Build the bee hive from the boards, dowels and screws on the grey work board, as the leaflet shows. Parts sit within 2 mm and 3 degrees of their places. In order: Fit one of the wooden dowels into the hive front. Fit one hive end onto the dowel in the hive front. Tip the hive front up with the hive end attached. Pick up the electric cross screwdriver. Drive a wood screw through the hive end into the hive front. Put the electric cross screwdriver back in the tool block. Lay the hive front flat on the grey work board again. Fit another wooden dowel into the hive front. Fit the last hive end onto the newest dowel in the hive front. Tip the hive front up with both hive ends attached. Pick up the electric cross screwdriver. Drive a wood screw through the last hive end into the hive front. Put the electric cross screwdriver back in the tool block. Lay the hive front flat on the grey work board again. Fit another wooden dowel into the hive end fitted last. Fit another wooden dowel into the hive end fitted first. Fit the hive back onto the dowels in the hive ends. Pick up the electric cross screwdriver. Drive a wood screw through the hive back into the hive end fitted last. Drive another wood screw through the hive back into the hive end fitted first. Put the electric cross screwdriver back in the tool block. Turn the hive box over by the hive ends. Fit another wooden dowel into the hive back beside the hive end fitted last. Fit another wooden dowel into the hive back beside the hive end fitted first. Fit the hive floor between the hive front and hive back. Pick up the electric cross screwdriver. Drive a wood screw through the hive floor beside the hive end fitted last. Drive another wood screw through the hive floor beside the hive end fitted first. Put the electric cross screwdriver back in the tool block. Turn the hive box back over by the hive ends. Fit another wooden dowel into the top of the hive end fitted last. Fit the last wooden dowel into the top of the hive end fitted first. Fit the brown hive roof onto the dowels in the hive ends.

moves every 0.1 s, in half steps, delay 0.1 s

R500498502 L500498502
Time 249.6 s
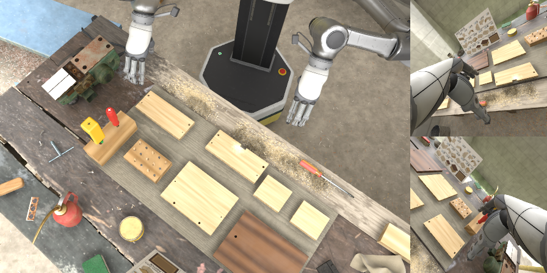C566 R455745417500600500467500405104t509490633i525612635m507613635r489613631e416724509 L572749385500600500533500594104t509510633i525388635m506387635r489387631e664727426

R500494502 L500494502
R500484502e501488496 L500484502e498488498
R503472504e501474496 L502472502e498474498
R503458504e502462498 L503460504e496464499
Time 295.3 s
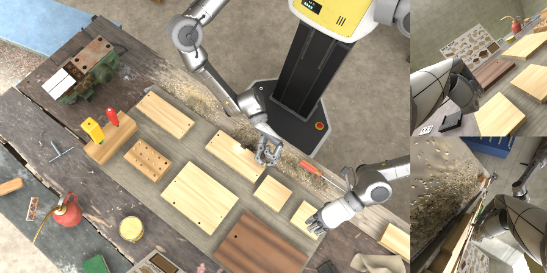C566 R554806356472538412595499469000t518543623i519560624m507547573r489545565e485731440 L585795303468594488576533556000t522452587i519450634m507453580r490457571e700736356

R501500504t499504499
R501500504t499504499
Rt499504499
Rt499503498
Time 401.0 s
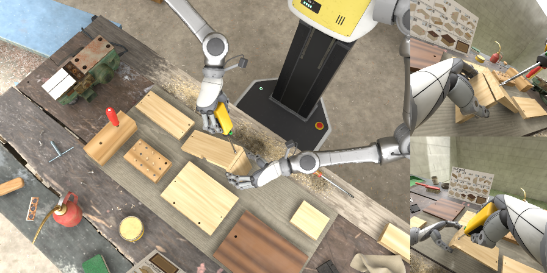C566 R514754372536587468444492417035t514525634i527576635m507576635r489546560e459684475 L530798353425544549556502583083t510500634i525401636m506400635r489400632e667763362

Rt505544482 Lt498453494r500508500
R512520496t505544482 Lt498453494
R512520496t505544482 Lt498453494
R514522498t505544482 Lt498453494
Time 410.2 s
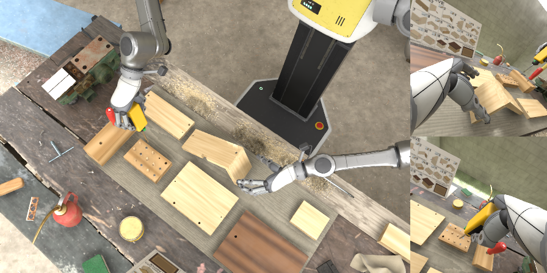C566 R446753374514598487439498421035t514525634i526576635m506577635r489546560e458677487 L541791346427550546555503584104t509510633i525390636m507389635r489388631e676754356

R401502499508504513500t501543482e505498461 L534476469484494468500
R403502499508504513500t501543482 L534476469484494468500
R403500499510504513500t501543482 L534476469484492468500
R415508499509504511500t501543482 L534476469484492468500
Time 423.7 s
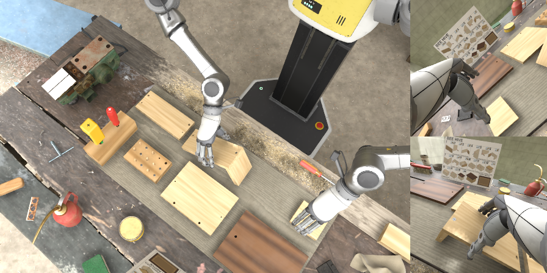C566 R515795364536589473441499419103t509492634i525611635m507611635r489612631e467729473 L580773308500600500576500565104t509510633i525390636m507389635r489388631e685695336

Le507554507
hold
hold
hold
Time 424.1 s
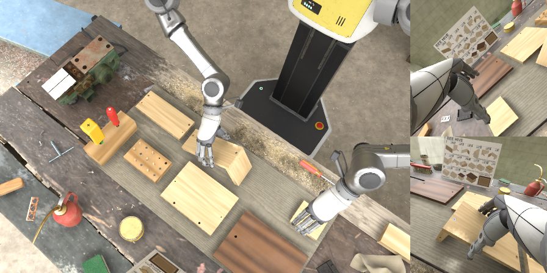C566 R515795364536589473441499419103t509492634i525611635m507611635r489612631e467729473 L580773308500600500576500565104t509510633i525390636m507389635r489388631e686701338

Rt500499500i500499500m500499500r500498500 Lt500499501m500501500r500501500
Rt500502500i500495500m500495500r500495500 Li500499500
Rt500503500i500495500r500494500
Rt501504500i500495500m500495500r500494500
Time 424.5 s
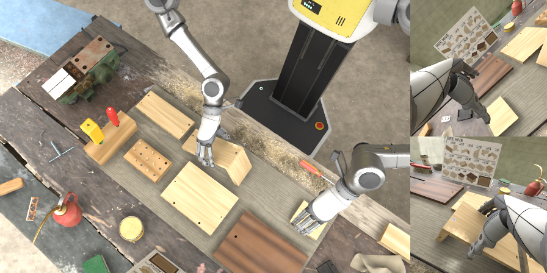C566 R515795364536589473441499419097t509494634i524606636m507607635r489607631e467729473 L580773308500600500576500565103t509509633i525389635m507389635r489389631e686701338

Rt501505500i500495500m500495500r500494500
Rt501505500i500495500m500495500r500494500
Rt501505500i500496500m500495500r500494500
Rt500501500i500501500m500495500r500499500
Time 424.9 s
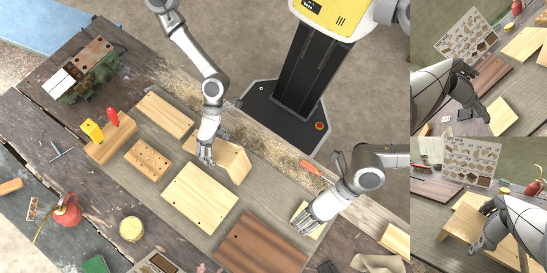C566 R515795364536589473441499419088t510498634i524602635m507602635r489602631e467729473 L580773308500600500576500565103t509509633i525389635m507389635r489389631e686701338

Rt500502500i501500500m500499500r500499500
Rt501517501i500491501m500496500r500497501
Rt502536499i499480501m500491500r500494501
Rt504552493i498471499m500485499r500492501
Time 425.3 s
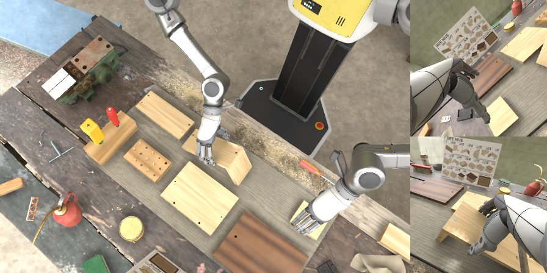C566 R515795364536589473441499419085t510499634i525600636m507601635r489601631e467729473 L580773308500600500576500565103t509509633i525389635m507389635r489389631e686701338

Rt503551493
R498476502t504551492i499471498m499484498e493474491 L497492508510494501500
R498448502502500498500t503551492 L492486517523484503500
R498436502502504488500t503551492 L490482519529480504500
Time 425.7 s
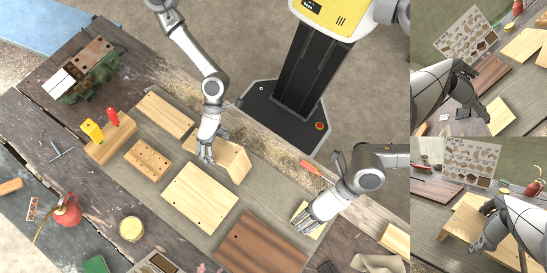C566 R515792364536589473441499419083t510501634i525600636m507601635r489601631e466727472 L580772309499600505574497568103t509508633i525389635m507389635r489389631e686701337

R498438502505510479500t503550492m500484499 L491480521531480506500
R500448500507514473500t503550492i498471498 L493480521531478506500
R500460500508516471500t503550492 L493482521529478504500
R502468500508516469500t503550492 L492482519529480504500
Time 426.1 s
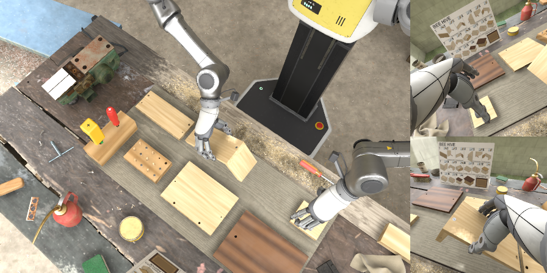C566 R515780364549583473436513424083t510501634i525600636m507601635r489601631e463718473 L578768314492596528562483576103t509508633i525389635m507389635r489389631e685698337

R500468500506514469500t503550492 L492482519531480506500
R500468500506514469500t503550492e492474503 L493482521531480506500
R502466500508516469500t503550492 L493482523529480504500
R502466502508516471500t503550492 L493484521529480504500
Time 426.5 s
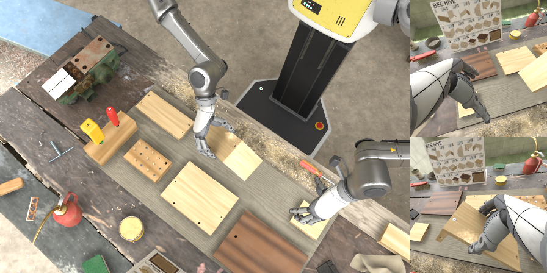C566 R516773363566569471433536435083t510501634i525600636m507601635r489601631e461712474 L575764319481585549550465580103t509508633i525389635m507389635r489389631e684696336

R500468502508516471500t503550492 L493484521531480504500
R500470500508516469500t503550492 L493484521531478506500
R502470500506514469500t503550492 L493484521531478506500
R502470502506514471500t503550492 L493486523531480504500
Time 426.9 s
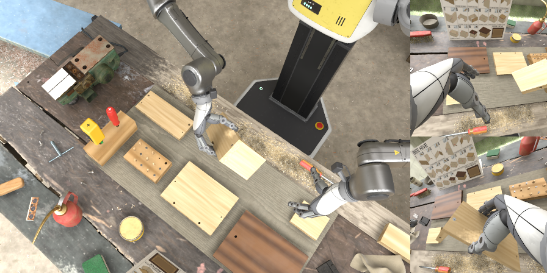C566 R517766363577554466437555445083t510501634i525600636m507601635r489601631e460709476 L573761324469571563539449577103t509508633i525389635m507389635r489389631e685695336

R502468502508516471500t502550492 L493484523529480504500
R502470502508516469500t502550492 L493486525529480506500
R504470501506516469500t502550492 L495486525531480506500
R504470503506516469500t502550492e497488506 L495486525531480504500
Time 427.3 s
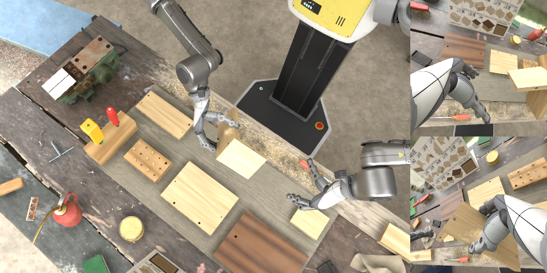C566 R518759362583538458445571456083t510501634i525600636m507601635r489601631e460708478 L571757329456554572529433568103t509508633i525389635m507389635r489389631e686696337

R503470504508514469500t502550492 L493486523531480504500
R504470501508514469500t502550492 L493486523529480506500
R504470501508516471500t502550492 L493486525529480506500
R506470503506516471500t502550492 L493486527531480506500
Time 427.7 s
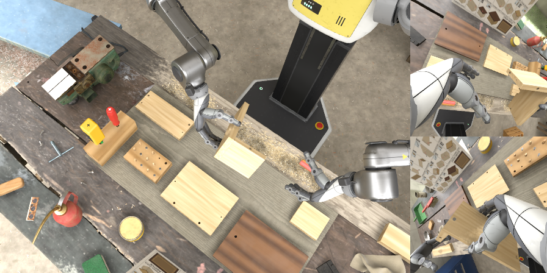C566 R518753362584523451458584465083t510501634i525600636m507601635r489601631e459706479 L569754333444537574523421557103t509508633i525389635m507389635r489389631e687696338

R506470503506514469500t502550492 L493486527531480506500
R504470501506514469500t502550492 L493486527531480504500
R504470501508514471500t502550492 L493484525531478504500
R504476503505512477500t502550492 L493486525531478506500
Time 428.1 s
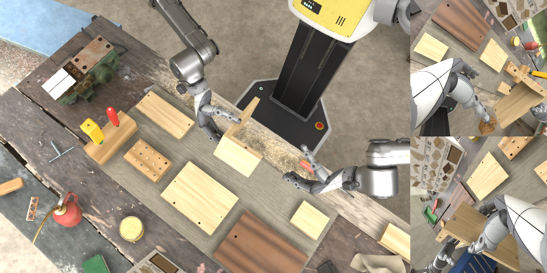C566 R519746361582506442474593474083t510501634i525600636m507601635r489601631e459706481 L567751338432518571519410540103t509508633i525389635m507389635r489389631e690697339

R504484503502508486500t502550492 L493486527529480506500
R504492503501504492500t502550492 L495488523523486503500
R502496502t502550492 L498494514514492502500
Rt501550492 L499496508506496501500
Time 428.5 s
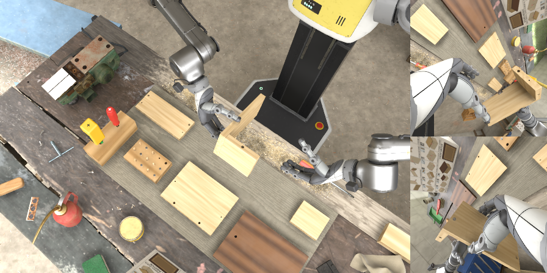C566 R520743361579500438483596478083t510501634i525600636m507601635r489601631e459707483 L565748343422502563517405525103t509508633i525389635m507389635r489389631e692697340

Rt501550492r501492500
Rt501550492
Rt501550492
Rt501550492r500492500
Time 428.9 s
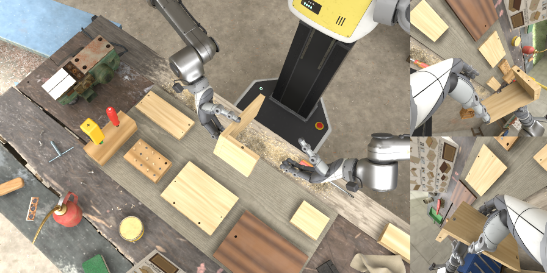C566 R520744361579500438483596478083t511501634i525600636m507601635r489601631e459707483 L565747343422501562517404523103t509508633i525389635m507389635r489389631e693698341

Rt501550492
Rt501550492
R503498504t501550492
Rt501550492
Rt501550492
R503496504t501550492
Rt501550492
Rt501550492 L489498511
Rt501550492 L462498533
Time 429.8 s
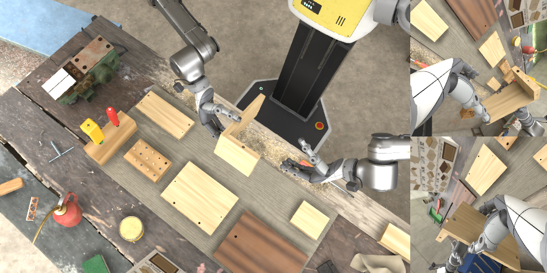C566 R520743361579500438483596478083t510501634i525600636m507601635r489601631e459707483 L564747344422501562517404523103t509508633i525389635m507389635r489389631e692698340

Rt501550492 L438498550500498500500
Rt501550492 L429500558
Rt501550492 L429498558
Rt501550492 L431498557
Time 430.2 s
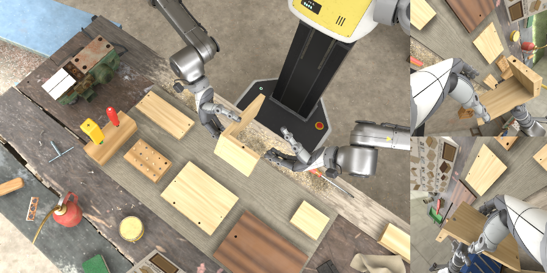C566 R520744361579500438483596478083t511501634i525600636m507601635r489601631e459707483 L549748354421501562517404523103t509508633i525389635m507389635r489389631e681702335

Rt501550492 L433498557
Rt501550492 L437498555
Rt501550492 L446498547502498502500
Rt501550492 L458498536
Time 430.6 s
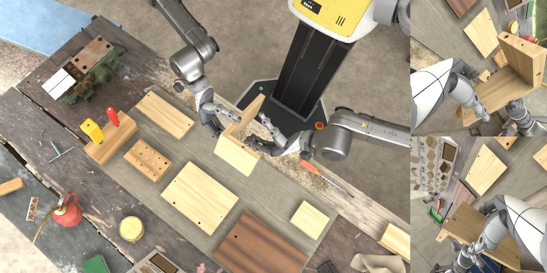C566 R520743361579500438483596478083t511501634i525600636m507601635r489601631e459707483 L537747365421501562517404523103t509508633i525389635m507389635r489389631e671708333

Rt500550492 L471500526
Rt500550492 L484498516
Rt500550492 L493498509
Rt500550492
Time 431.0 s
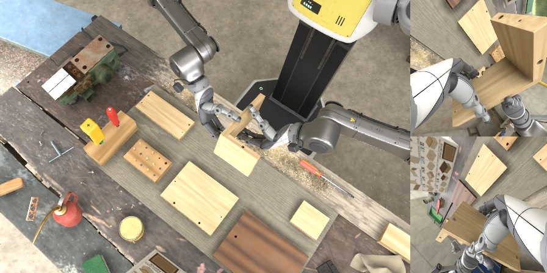C566 R520743361579500438483596478083t510501634i525600636m507601635r489601631e459707483 L531747369421500561517404522103t509508633i525389635m507389635r489389631e663715333

Rt500550492i499471498
Rt500550492
Rt500550492
Rt500550492 Lt500499500i500502500m500503500r500503500
Rt500550492 Lt500497500i500505500m500505500r500505500
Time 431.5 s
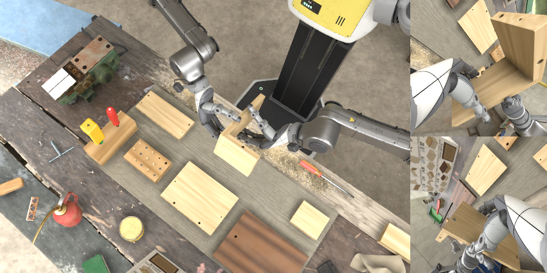C566 R520743361579500438483596478083t510501634i526600636m507601635r489601631e459707483 L531747369421500561518404522103t509508633i525389635m507390635r489389631e663715333

Rt500550492 Li500505500r500505500
Rt500550492 Li500504500m500505500r500505500
Rt500550492 Li500505500m500505500r500505500
Rt500550492 Lm500505500r500505500
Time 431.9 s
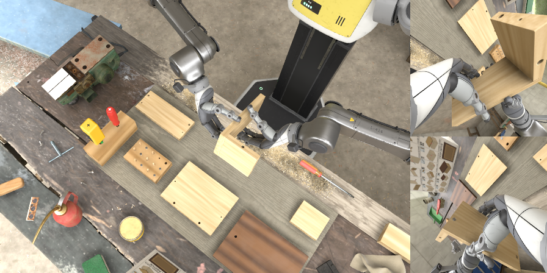C566 R520743361579500438483596478083t511501634i526600636m507601635r489601631e459707483 L531748369421500561518404522094t509506633i525395636m507396635r489395631e663715333

Rt500550492 Lt499504499i500504500m500505500r500505500
Rt500550492 Li500504500m500499500r500505500
Rt500550492 Li500504500m500499500r500499500
Rt500550492 Li500504500r500499500
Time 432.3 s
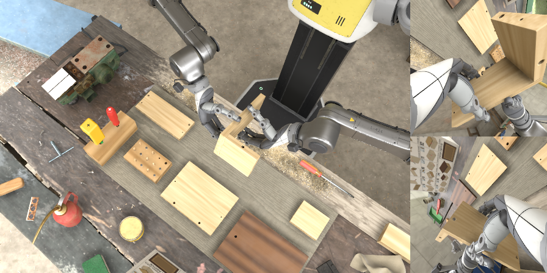C566 R520743361579500438483596478083t510501634i526600636m507601635r489601631e459707483 L531748369421500561518404523094t509510633i525402635m507397635r489398631e663715333

Rt500550492 Li500504500
Rt500550492 Lt500483503i500507500m500504500r500502500
Rt500550492 Lt501464503i499517500m500510500r500505501
Rt500550492 Lt503447497i498525498m500516499r500508501
Rt500550492r500491500 Lt502452496i498523498m500516499
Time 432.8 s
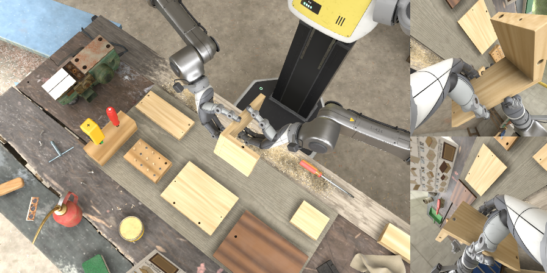C566 R520743361579500438483596478083t511501634i526600635m507601635r489601631e459707483 L531747369421500561518404523082t510501635i525408636m507398635r489398631e663715333

Rt500550492 Lt502453494i498524497m499518498
Rt500550492 Lt502454494
Rt500550492 Lt502454495
Rt500550492 Lt502454495
Rt500550492 Lt501454495
Rt500550492 Lt501454495
Rt499531498i499482500m500490499r500495500 Lt501454495
Rt500505500i500497500m500498500r500499500 Lt501454495
Rt500499500i500501500m500501500r500501500 Lt501454495
Lt501454495
Rt500499500 Lt501454495
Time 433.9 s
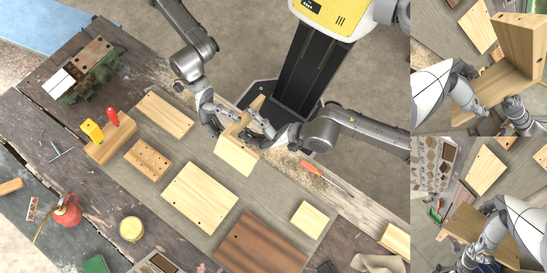C566 R520743361579500438483596478087t510499634i525603635m507603635r489603631e459707483 L531747369421500561518404523079t510499635i525408636m506399635r489398632e663715333

Ri500500501m500500501r500501500 Lt501454495
Rt499496500i500503500m500503500r500504500 Lt500454495
Rt499493500i500507500m500507500r500508500 Lt500454495m500517499
Rt499492500i500508499m500510500r500509500 Lt500454495
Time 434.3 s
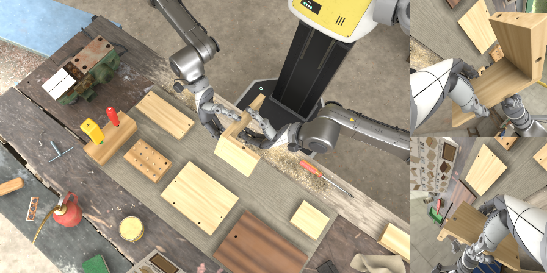C566 R520743361579500438483596478093t510497634i525606635m507606635r489606631e459707483 L531748369421500561518404522079t510499635i524408636m506399635r488398632e663715333

Rm499507500r500505500 Lt500454495
Ri499501500m499502500 Lt500454495
Rm500498499 L500496502498500500500t500454495
R493500509m500498500 Lt499454495
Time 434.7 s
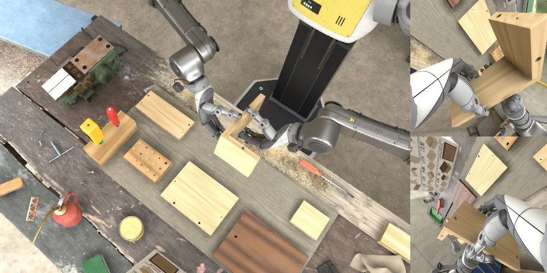C566 R520743361579500438483596478104t509491633i525613635m506613636r489613631e459707483 L531748369421500561517404522079t510499635i524408636m506399635r488398632e663715333

R473500524 Lt499454495
R453500540500498502500 L503498504t499454494
R432502551499496506500 Lt499454494
R427508546500492514500 L500502502494504499500t499454494m501518498e491488495
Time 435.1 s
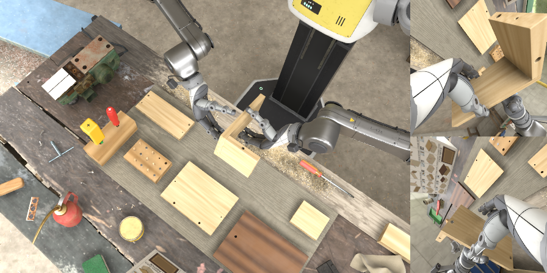C566 R512744367579501439482596478104t509490633i525612635m506612635r489613631e457703492 L531748369421500561517404522079t510498635i524408636m506399635r488398632e663715333

R444518521501486522500 L497514496481510496500t498454495
R459524497502482530500 L497524490473516493500t498454495
R468526488500480532500 L498530488469520492500t498454495
R470524488500480532500 L498528488468520490500t498454495
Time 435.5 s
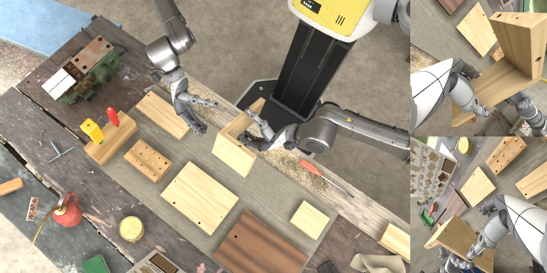C566 R500749371584515448468591475104t509490633i525612635m506612635r489613631e457702491 L530752368427512567517408534079t510499635i525408636m507399635r488398632e659711331

R471522492500482532500 L497526492466518490500t498454495
R471524494500482532500 L497526492467518492500t498454495
R471524494500482534500 L497528494469520492500t498454495r501508500
R472524490502482534500e504490465 L497528492469520492500t498454495i499524497e463484495
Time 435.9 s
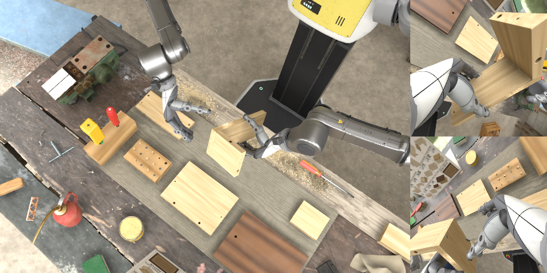C566 R493756369585535460451582469104t509490633i525612635m506612635r489613631e457701486 L530760366439533572517417553079t510499635i525408636m507399635r489398632e652708330

R472526490502482532500 L497528492469518492500t497454495e463488497
R472524490500482532500 L497528492467518492500t497454495e463490497
R475524491500482532500 L497528494467520492500t497454495e464494499
R473524493500482532500 L497526494469520492500t497454495
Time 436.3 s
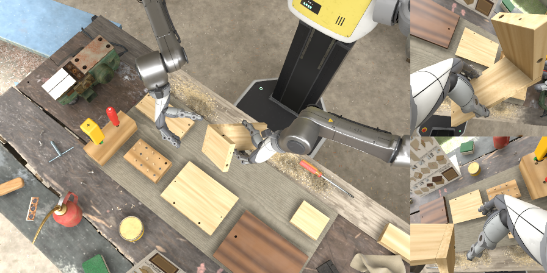C566 R487762367579553471439570463104t509490633i525612635m506612635r489613631e458700481 L529767364451551570521428567079t510499635i525408636m507399635r489398631e647706329

R473522493500482532500 L497526494469518492500t497454495
R475526491500484532500 L497530494469518492500t497454495
R475526491500484532500 L496528497469520492500t497454495
R475526491500482532500 L496530497469520492500t497454495
